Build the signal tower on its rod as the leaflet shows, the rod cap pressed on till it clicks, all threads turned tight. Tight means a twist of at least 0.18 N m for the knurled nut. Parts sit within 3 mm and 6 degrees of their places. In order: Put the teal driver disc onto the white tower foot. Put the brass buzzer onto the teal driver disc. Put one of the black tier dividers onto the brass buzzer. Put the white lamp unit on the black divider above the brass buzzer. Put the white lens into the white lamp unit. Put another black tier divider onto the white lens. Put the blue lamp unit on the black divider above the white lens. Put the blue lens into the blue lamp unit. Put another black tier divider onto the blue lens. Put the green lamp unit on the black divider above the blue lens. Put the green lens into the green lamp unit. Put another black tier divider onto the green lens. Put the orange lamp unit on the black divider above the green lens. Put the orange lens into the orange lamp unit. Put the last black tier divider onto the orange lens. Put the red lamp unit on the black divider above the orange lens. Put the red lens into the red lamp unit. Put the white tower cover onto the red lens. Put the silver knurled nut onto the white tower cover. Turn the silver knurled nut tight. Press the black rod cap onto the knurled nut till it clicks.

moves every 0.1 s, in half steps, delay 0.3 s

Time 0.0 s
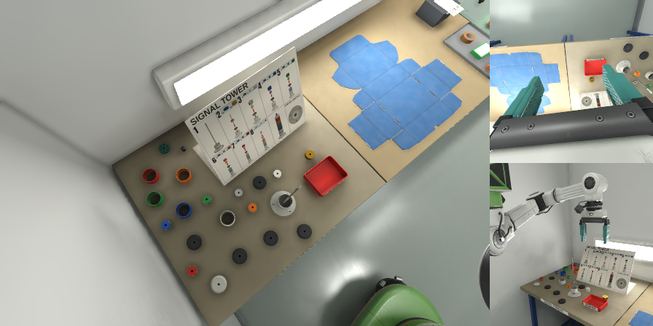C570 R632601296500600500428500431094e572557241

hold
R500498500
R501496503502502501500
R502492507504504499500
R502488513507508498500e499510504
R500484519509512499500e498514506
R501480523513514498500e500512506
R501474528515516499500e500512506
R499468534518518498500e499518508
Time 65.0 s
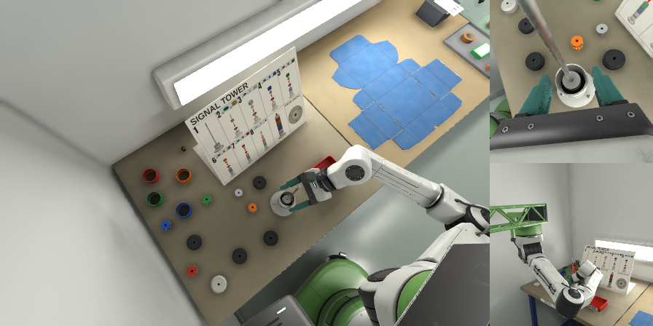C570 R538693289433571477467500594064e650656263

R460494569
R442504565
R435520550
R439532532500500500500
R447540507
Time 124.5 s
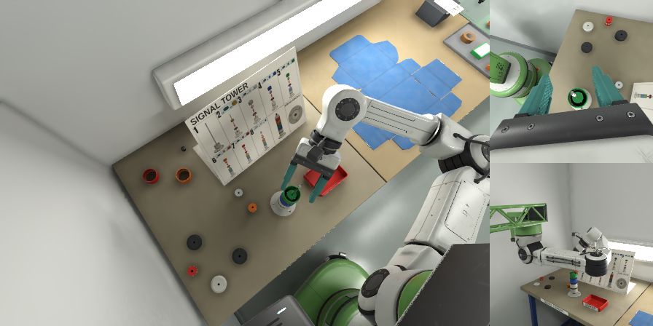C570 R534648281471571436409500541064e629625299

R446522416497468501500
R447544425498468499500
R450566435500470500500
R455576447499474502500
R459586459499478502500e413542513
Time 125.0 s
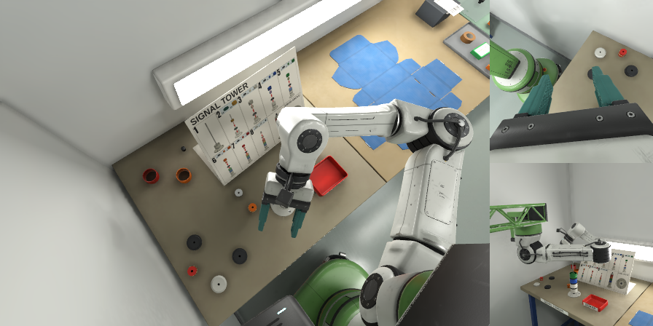C570 R520645258489571430401501516064e606620313

R462592468500480500500
R465596478502482501500
R468600487502484501500
R473604499500486500500
R475602511500488500500
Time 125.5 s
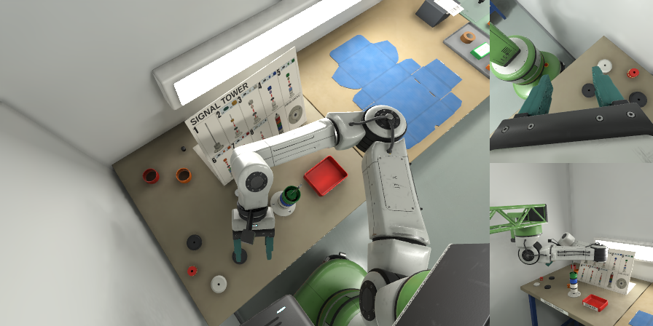C570 R508666245506570429400501492064e580631318

R481590519502490501500
R486574523501492503500
R493554521
R497534514500498500500
R497516508
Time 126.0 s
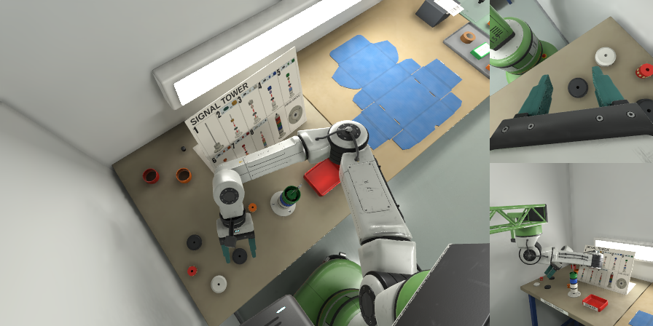C570 R501692245515570431402501479064e569646316

hold
hold
hold
hold
hold
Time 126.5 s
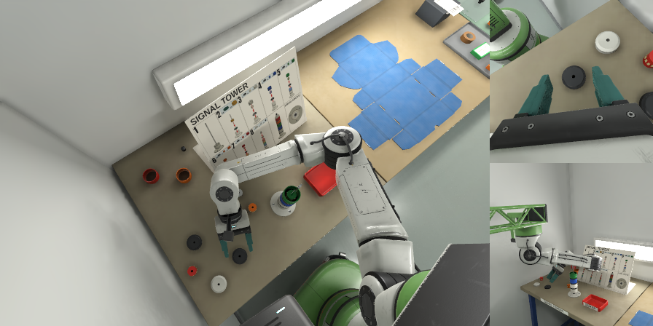C570 R499700249517570431403500477064e568650315

hold
R500498500
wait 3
R503514491
R504530480
R506542475500498500500
R506544475
R505536479
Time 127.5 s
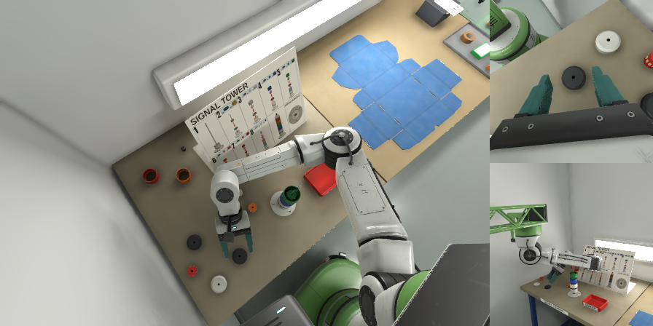C570 R500702247517570431403500477064e568650315

R504524487502500501481
R502510494
R501504496
hold
hold
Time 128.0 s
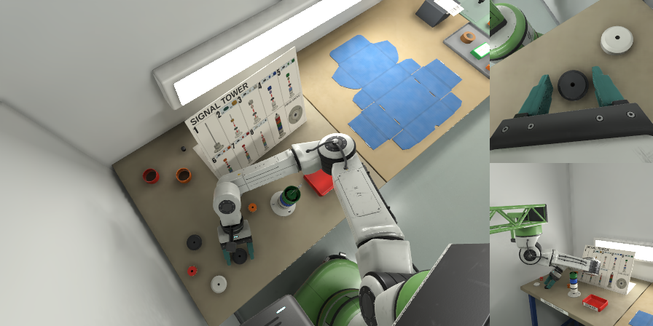C570 R501711242517571432403500476064e567656312

hold
hold
hold
R500500500500500500495
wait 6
R502484501500502500500
R501462503500506500500
R506434508500510500500
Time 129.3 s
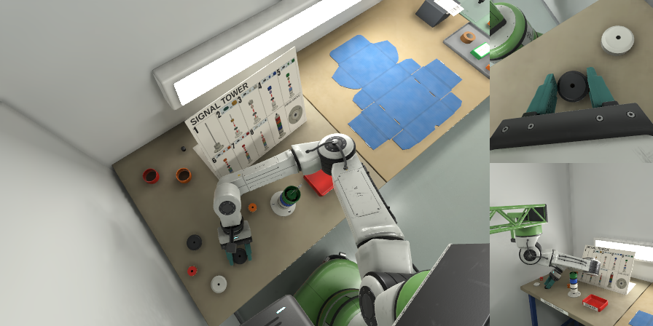C570 R501711242517571432403500476049e567656312

R510414514500514500500
R518400521500516500500e549442517
R523396527498518499500e557440513
R525396532498520499500
R528400535500520500500
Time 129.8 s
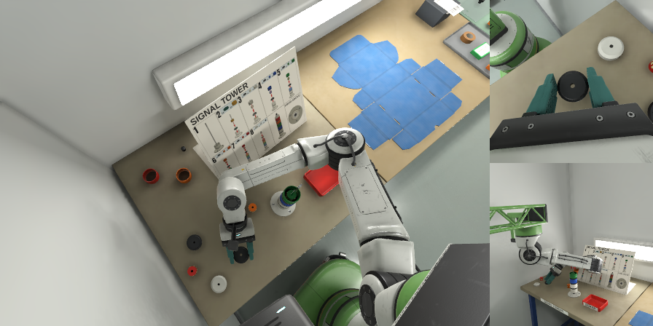C570 R502699244512571431401500483049e571650315

R530402537500520500500
R533404541498522499500
R535406546498524499500
R537408548500528500500
R537414553500532500500e590448471
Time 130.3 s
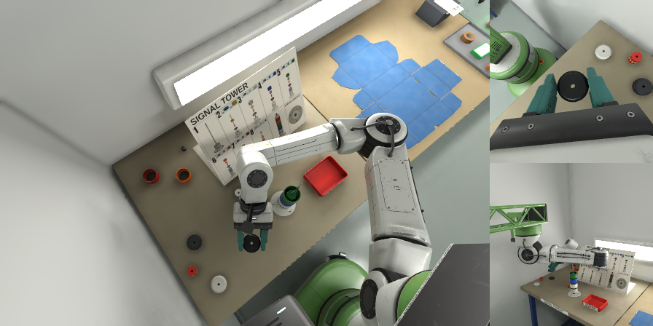C570 R509672252499572430400500501049e589634317

R542422556500534500500e594454464
R544434559498536499500e593466455
R541448560498536499500e587476453
R542464558500536500500e576486450
R542476556500532500500e573494451
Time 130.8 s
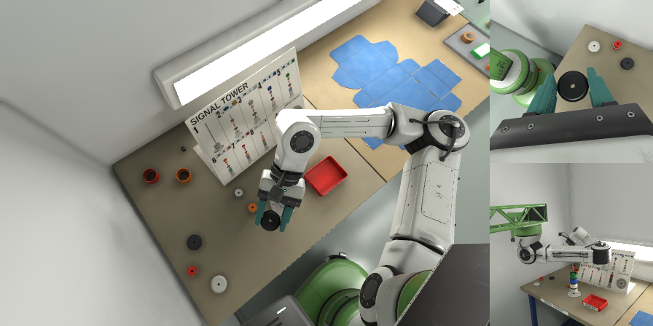C570 R519649266481572433404500528049e612621310

R544490553499524502500e558500454
R544498546500512500500e541508467
R537506534500504500500e527510477
R527510522
R513508511
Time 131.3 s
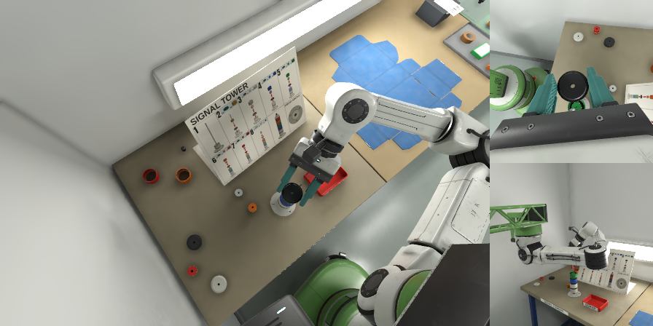C570 R530640281461571441416500555049e632618297

hold
hold
hold
R501504498
R501510498501500498500
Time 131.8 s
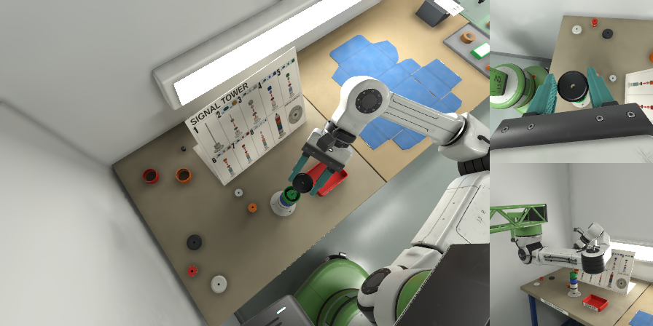C570 R536642286460571442417500556049e636620294

R500514500
R498516499
R500522500
R500532500
R500550500
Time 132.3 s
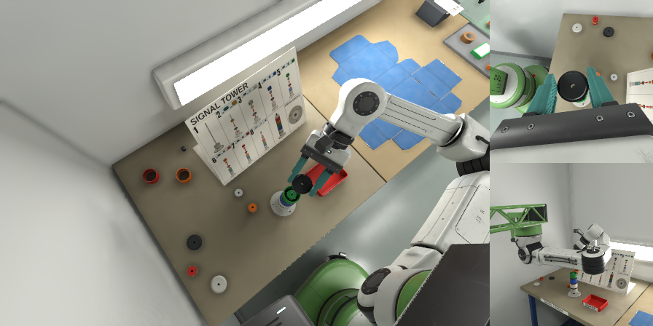C570 R536644286461571442417501556049e636621294

R501564498
R503574499
R500576500e503542491
R500568500e503530492
R502552501
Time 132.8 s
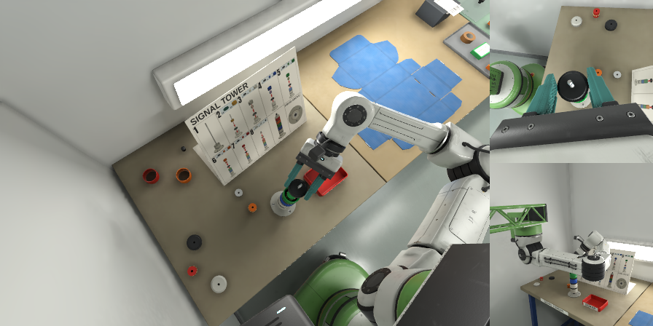C570 R536656286461571442417501556049e636628293

R502534501
R500520500500502500515
R500510500
hold
R500500500
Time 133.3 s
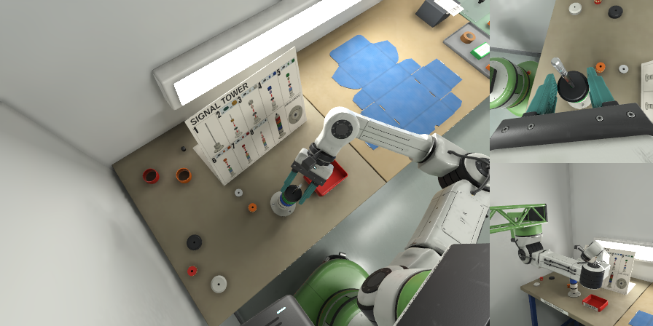C570 R536671286461571442417501556049e637636291

hold
hold
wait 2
R508492513
R513486530500498500500
R509480547503494499500
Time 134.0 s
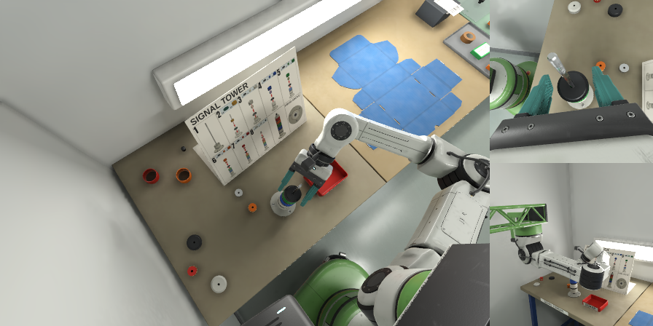C570 R536672286460571442418501557064e637637291

R495478558505490497500
R465486554508484494500
R434500541513480494479
R417524521515474492500
R420544505517470493500
